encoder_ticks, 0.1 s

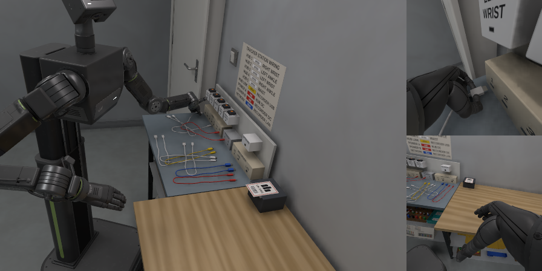R joints -51 42 48 131 97 -68 -7, 276 -322 197, -14 51 -85, 97 26 0, 81, tips 13 -10 103, 18 89 104, 3 90 105, -11 90 102, -24 88 86. L joints 15 27 53 57 -25 -48 85, 346 745 15, 43 25 -87, 50 -87 0, 5, tips 14 -26 90, 15 -50 92, 6 -38 53, -9 -36 47, -18 -35 43. Torso joints 780. Base. Camera 649 -955 843, -13 86 -49, 97 21 10
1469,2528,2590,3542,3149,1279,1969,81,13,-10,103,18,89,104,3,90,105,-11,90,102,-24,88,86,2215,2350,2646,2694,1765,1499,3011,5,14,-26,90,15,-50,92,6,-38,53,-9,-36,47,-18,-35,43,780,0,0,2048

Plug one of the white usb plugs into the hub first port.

1469,2528,2590,3542,3149,1279,1969,81,13,-10,103,18,89,104,3,90,105,-11,90,102,-24,88,86,2225,2357,2642,2674,1759,1507,3018,0,16,-44,80,18,-32,80,6,-37,53,-9,-36,46,-18,-35,43,780,0,0,2048
